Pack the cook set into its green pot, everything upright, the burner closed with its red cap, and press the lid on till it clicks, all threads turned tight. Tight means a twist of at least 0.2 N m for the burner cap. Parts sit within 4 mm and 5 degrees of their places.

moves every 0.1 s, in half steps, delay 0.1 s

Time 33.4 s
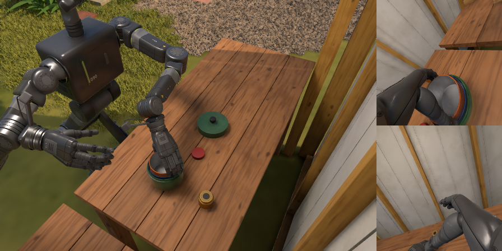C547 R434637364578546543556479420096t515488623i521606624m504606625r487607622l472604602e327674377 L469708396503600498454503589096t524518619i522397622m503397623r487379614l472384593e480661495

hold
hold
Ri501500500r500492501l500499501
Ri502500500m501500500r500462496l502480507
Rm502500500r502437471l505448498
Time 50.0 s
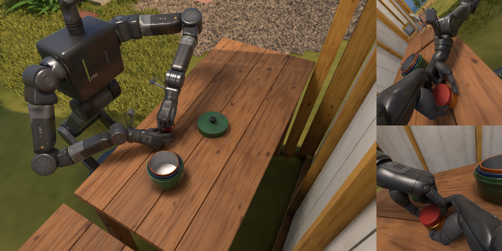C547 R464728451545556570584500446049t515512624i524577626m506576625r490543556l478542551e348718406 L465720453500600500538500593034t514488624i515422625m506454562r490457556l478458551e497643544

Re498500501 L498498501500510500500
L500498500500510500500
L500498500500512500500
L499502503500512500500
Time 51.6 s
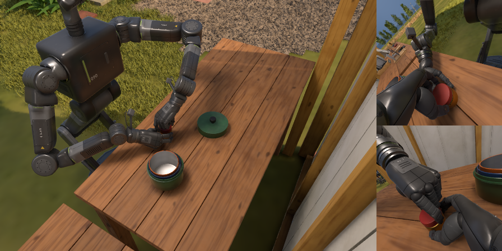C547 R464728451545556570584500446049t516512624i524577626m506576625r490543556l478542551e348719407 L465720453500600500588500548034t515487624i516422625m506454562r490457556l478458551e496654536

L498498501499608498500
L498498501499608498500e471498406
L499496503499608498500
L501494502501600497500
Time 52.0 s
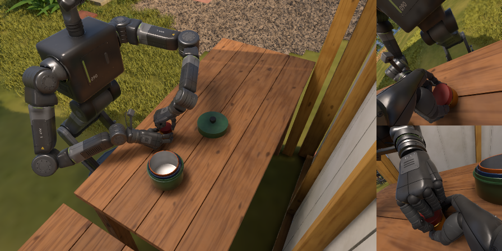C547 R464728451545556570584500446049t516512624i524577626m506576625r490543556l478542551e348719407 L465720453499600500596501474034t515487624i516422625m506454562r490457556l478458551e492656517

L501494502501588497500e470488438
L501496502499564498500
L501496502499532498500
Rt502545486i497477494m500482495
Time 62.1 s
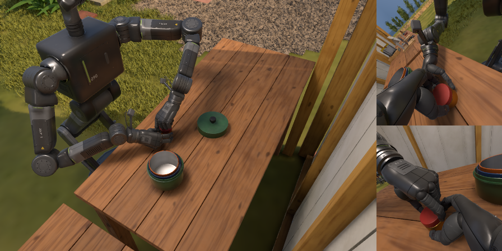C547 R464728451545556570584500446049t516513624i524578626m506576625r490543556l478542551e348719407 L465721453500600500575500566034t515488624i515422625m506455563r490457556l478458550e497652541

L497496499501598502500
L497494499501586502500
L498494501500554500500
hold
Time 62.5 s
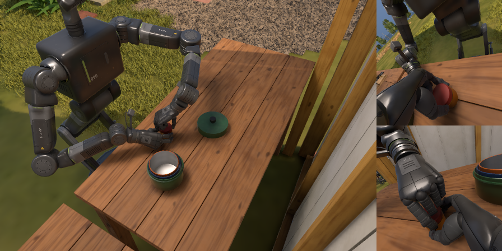C547 R464728451545556570584500446049t516513624i524578625m506576625r490543556l478542551e348718407 L465720453499600500600501508034t516487624i515422625m506455563r490457556l478458550e495659528

Rt502544486m499481494
hold
hold
hold
hold
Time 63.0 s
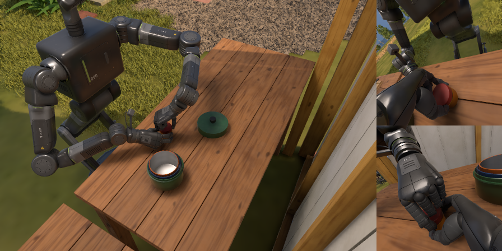C547 R464728451545556570584500446049t516513624i524578625m506576625r490543556l478542551e348718406 L465720453500600500600500504034t515487624i515422625m506455563r490457556l478458550e494660525

L500494500
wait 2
L498496501
Rt501544486i498477495m500481494
Lt500483498i501517497
Lt500498500i500502500
Lt500501500i500499500
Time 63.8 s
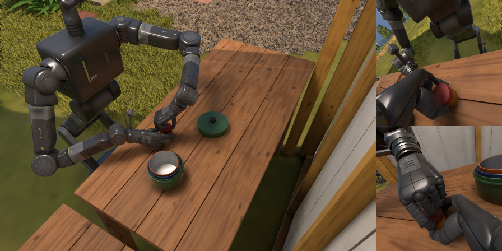C547 R464728451545556570584500446049t516513624i524578626m506576625r490543556l478542551e348718406 L465720453500600500600500504034t515487624i515422625m506455563r490457556l478458550e494660525

Lt500501500i500499500
Lt499502500i500499500
Lt499502500i500499500
Lt499505500i500495500m500501504r500501502l500501501
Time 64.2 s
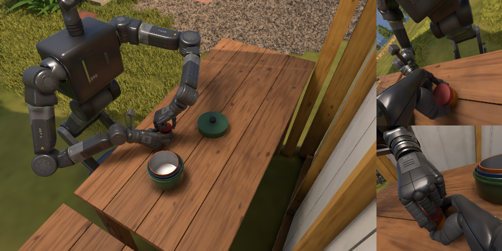C547 R464728451544556570584500446049t515513624i524578626m506576625r490543556l478542551e348718406 L465720453500600500600500504038t516490624i515419626m506455563r490457556l478458550e494660525

Lt500503500i500495500m500501506r500502506l501503503
Lt500501500i500497500m500500506r500501504l501503505
Lm500500506r501503504l501502506
L499496503m500500506r501502504l500500504
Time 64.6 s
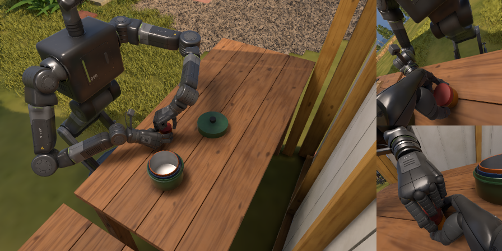C547 R464728451544556570584500446049t515513624i524578626m507576625r490543556l478542551e348718406 L465720453500600500600500504042t515493624i515415626m506456568r490459560l478460553e494660525

L499490503l500500502
L498484501500492500500r500500502l500500502
L498484501500474500500r500500502
L501488502500454500500e510486541
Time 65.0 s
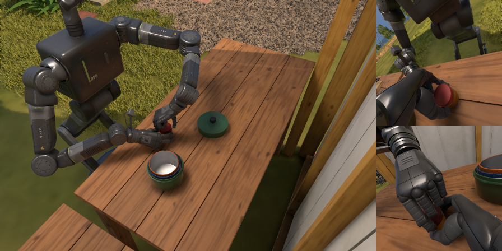C547 R464728451544556570584500446049t515513624i524578626m507576625r490543556l478542551e348718406 L465718453500600500600500506042t515492624i515415626m506456574r491461564l478461558e494659526

L501492502500440500500r500499501l501500501
L501496502500436500500
L498502501500442500500r499499501
L498508501498458501500
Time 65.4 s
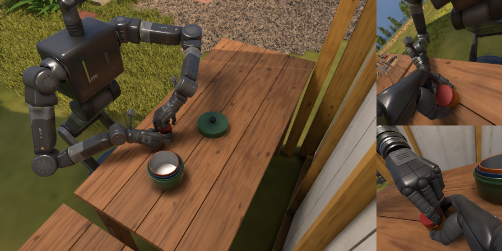C547 R464728451544556570584500446049t515513624i524578626m507576625r490543556l478542551e348718406 L465717453500600501590500544042t515492624i515414626m506456574r491460565l479461559e496657535

L498514501498478501500
L499514503
L498508501
hold
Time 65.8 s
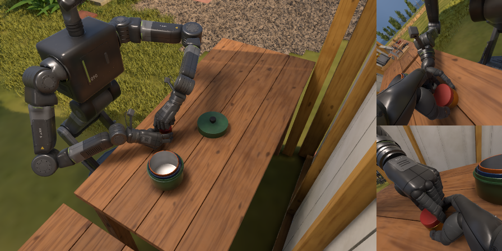C547 R464728451544556570584500446049t514513624i524578626m507576625r490543556l478542551e348718406 L465720453500600500579500561042t515492624i515414626m506456574r490460566l479461559e497657540

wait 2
Lt500495500i500504500
Lt500490500i500510500
Rt504544486 Lt500489500i500511500
Lt500502500i500511500
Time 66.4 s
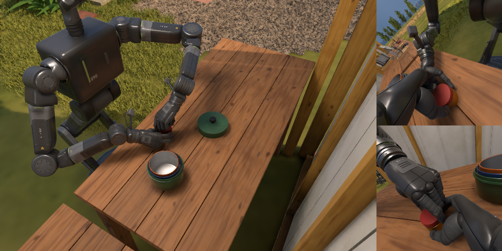C547 R464728451544556570584500446049t514513624i524578626m507576625r490543556l478542551e348718406 L465720453500600500580500561037t515489624i515418626m506456574r490460566l479461559e497657540

Lt501492499i501508499m500500499r500500499
Lt501480497i502518496m500500497r500500497l500500498
Lt502468494i503526493
Lt502470494m500500497r500500497l501500497
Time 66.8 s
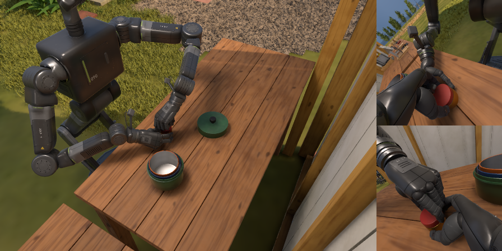C547 R464728451544556570584500446049t515513624i524578626m507576625r490543556l478542551e348718406 L465720453500600500580501561035t515489624i515422626m506456573r490460565l479461559e497657540

L501498502500514500500t502468493i503529493m500500497r500500497e500496487
L500500500500540500500m500500497l501499497
L498502501502566499500t502469494m500500497r500500497
L498504501502584499500
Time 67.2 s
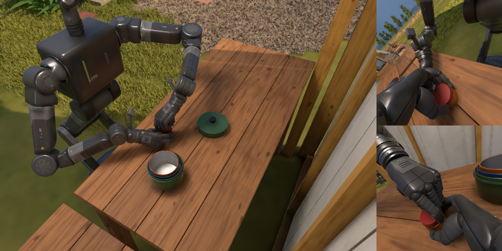C547 R464728451544556570584500446049t515513624i524578626m507576625r490543556l478542551e348719406 L465720453499600500586501550033t515487624i515421625m506456569r490460562l479461556e496658537

L498504501500584500500m500500497r500499497l500500498e484508425
L498504501500570500500
L499502503499556498500
L499502503501548497500t497470493m500499497r500499498l500499498
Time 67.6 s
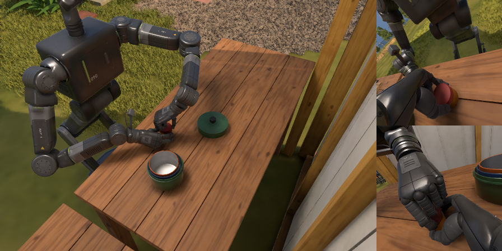C547 R464728451545556570584500446049t515513624i524578626m506576625r490543556l478542551e348719407 L465720453499600500600501497033t519487625i514422625m506456566r490459559l479460553e494660523

L499502503502542499500
L499502503502538499500t494470493e488494466
L499502503499528498500t493470493i505530493r500499499l500499499
L499502504499516498500
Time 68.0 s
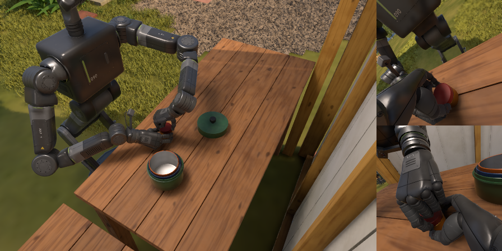C547 R464728451545556570584500446049t516513624i524578626m506576625r490543556l478542551e348719407 L465720453499600500595501468033t521487625i513422625m506455563r490459557l478459551e491660516

hold
Lt492470493r499499499
R499498503500496500500
Lt491470493
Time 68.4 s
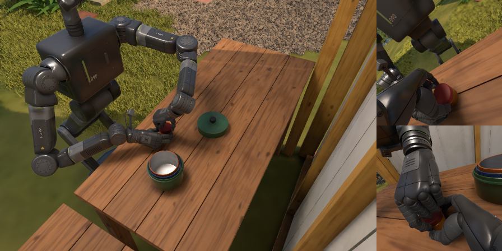C547 R464728451545556570584500446049t516513624i524578626m506576625r490543556l478542551e348719407 L465720453499600500592501462033t520487625i513421625m506455563r490458556l478458551e491659514

hold
L499502503500504500500
L498502501499508498500
L498502501499512498500t491470493i506531492
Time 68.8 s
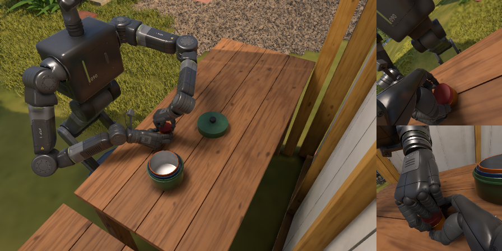C547 R464728451545556570584500446049t516513624i524578626m506576625r490543556l478542551e348719407 L465720453499600500592501462033t519487624i513421625m506455563r490457556l478458551e491659514

L499502503499514498500
L499502503500512500500t489470493
hold
hold
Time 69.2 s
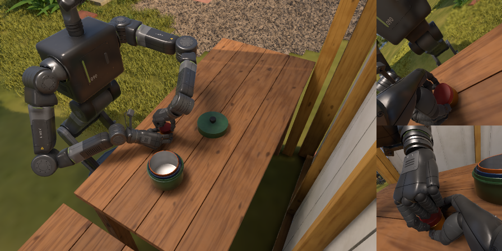C547 R464728450545556570584500446049t517513624i524578625m506575625r490543556l478542551e348719407 L465720453499600500590501456034t519487625i515421625m506455563r490457556l478458551e490659513

R499498504500498500500t501536491i498481496m500485496
R500498506t501513498i499493499m500495499 L498502501499504498500
Rt501498500i500501500m500501500
Rt501497500i501501500m500502500
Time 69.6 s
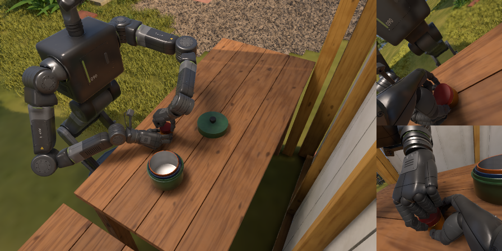C547 R464728450546556569584500445047t515514624i523578625m506575625r490543556l478542551e348719407 L465720453500600501589501455034t515487625i516422625m506455563r490457556l478458551e490659513

Rt501497500i501502500m500503500
Rt501497500i500501500m500502500 L497504499t500471493i501530492
Rt501495500i500504500m500504500r500499501l500500501 Lt505471494
Rt500492500i500510500m500510500r500498504l501498503 Lt509472495
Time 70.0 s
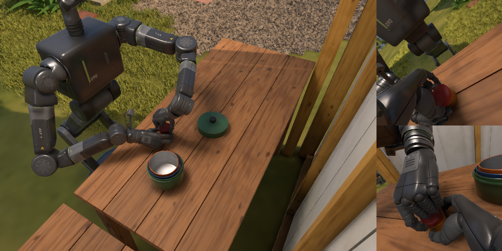C547 R464728451545556570584500446055t516510624i524581625m506580625r490543556l478542551e348719407 L465720453499600501589501454032t504486623i518421625m506455563r490457556l478458551e490659512

Rt499492500i500515500m501514500l501498505
Rt499495500i500509500m501510500r500499506l501497504 Lt509471495
Rt499499500i500501500m500503500l501499504 Lt509470494
Ri500496500m500498500l501499504
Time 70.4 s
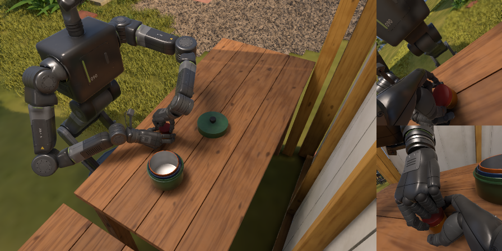C547 R464728451545556570584500446077t516502624i524595626m507593625r490541560l478540555e348719407 L465720453499600501588501453033t508487624i517422625m506455563r490457556l478458551e490659512

Rr500500502
R497496497i500498500r500500502l500500502
R495490491r500500502
R490482482r500500502l500500501 L498500501t507469494i502529493
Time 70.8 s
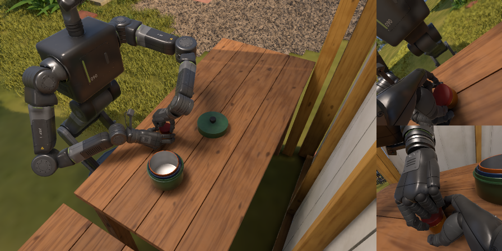C547 R464728451545556570584500446073t515503624i524591626m506591625r490541564l479539559e348718406 L465720453499600501588501453034t511487624i517422625m506455563r490457556l478458551e490659512

R483474474498502501500 L498496501
R478462461496504499500r500499501 L500486500499496498500
R477448453494506500500 L501474497499492498500
R482434443488510502500 L499458492500480500500
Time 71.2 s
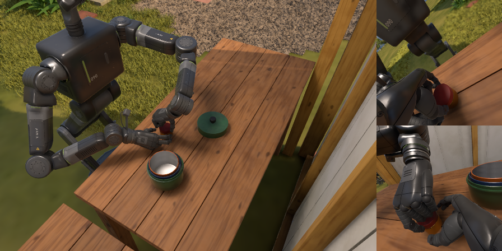C547 R461723445546557569584499445073t515503624i524591626m506591625r490541566l478539560e345715402 L465719453500600500589500454034t514488625i517422625m506455563r490457556l478458551e490659512

R489426438484514502500 L499450485500468500500e507474513
R497422431482516502500 L503444478500450500500e510470522
R502422427480516503500 L504444469500436500500e511472526
R502424421480516503500 L504446463498424501500e513474531
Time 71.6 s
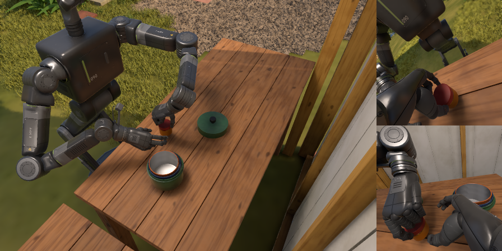C547 R458709431551564558578494438073t515503624i524591626m506591625r490540566l478539560e345708394 L465710449500600501597500475034t514487625i517422625m506455563r490457556l478458551e491654515

R499428418480518505500 L503448459498418501500t505469493i501529493e513472536
R489432415480518505500 L502450453500414500500e509470533
R481434416480518505500 L503456448500414500500e505464521
R473436416479516505500 L504464444500414500500e502460518
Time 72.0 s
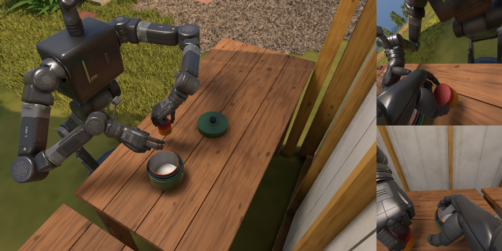C547 R458694413555573541570487430073t515503624i524591626m506591625r490540566l478539560e348698385 L466699440500600501595500532034t516487625i515422625m506455563r490457556l478458551e494648521

R468434416479518505500 L503468442497414499500e498452507
R463434418479518505500 L502470440497414499500t500470493e492438496
R458434422479518507500 L504472439497414499500e483428481
R455442425479520507500 L504472439500414500500e469412466
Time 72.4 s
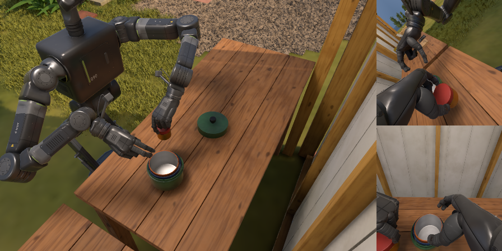C547 R452681394556580523561479424073t515503624i524591626m506591625r490540566l478539560e344686378 L467693428500600500558500581034t518487624i514421625m506455563r490457556l478458551e493638522

R453452425477520508500 L504474439500414500500e453402451
R454470423477520508500 L504478439499416498500e438402437
R458486422479520507500 L503486442499418496500e431420429
R467502429482518508500 L505496441499416498500t499470494e437460422
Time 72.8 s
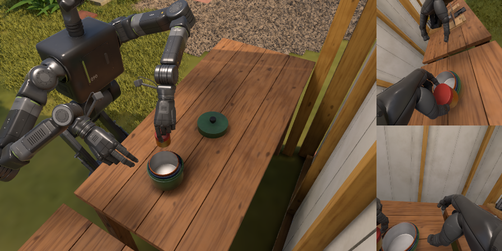C547 R442672376553585502552469420073t515503624i524591626m506591625r490540566l478539560e336676375 L468688414499600500501500600034t517487624i514421625m506455563r490457556l478458551e484619513

R476510438484514508500 L507506442499416498500e453508421
R485512452489510504500 L507514449499424498500e465538425
R491508469492506503500 L506516458499438496500e471546434
R495504487496504501500 L502514470499454498500e477546447
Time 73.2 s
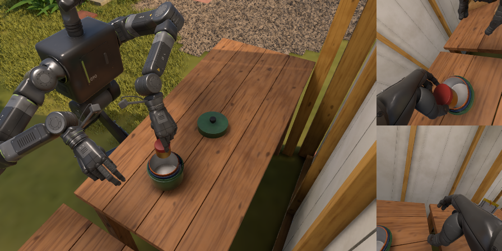C547 R436674362549586487545463419073t515503624i524591626m506591625r490540566l478539560e329671375 L469689402499600500446500584034t515487625i514421625m506455563r490457556l478458551e474618497

R497500497 L500508481499468498500e486540465
L500504494499482498500e493528479
hold
hold
